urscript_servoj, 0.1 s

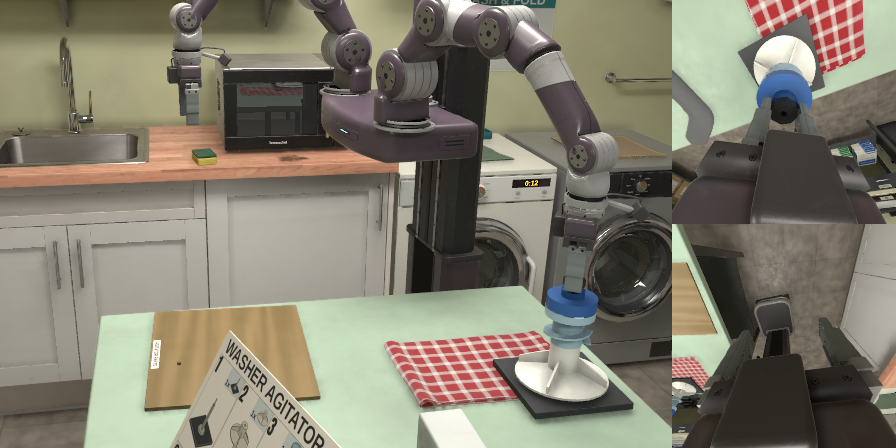R joints -3 28 4 105 0 42 3, 459 -166 356, 0 -1 -100, 0 -100 1, 94. L joints 106 42 38 56 0 44 -147, -71 653 215, 0 0 -100, -66 -75 0, 36. Torso joints 936. Base. Camera 734 1714 761, -31 -89 -34, -95 32 2
servoj([-0.0539, 0.4894, 0.0739, 1.8331, -0.0059, 0.7413, 0.0582]) # right
rq_move(0) # right
servoj([1.8497, 0.7297, 0.6653, 0.9838, 0.0039, 0.7613, -2.5705]) # left
rq_move(158) # left
set_torso([0.936])
set_base([0.000, 0.000, 0.0000])

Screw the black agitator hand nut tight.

servoj([1.8500, 0.7296, 0.6654, 0.9841, 0.0025, 0.7606, -2.6046]) # left
rq_move(255) # left
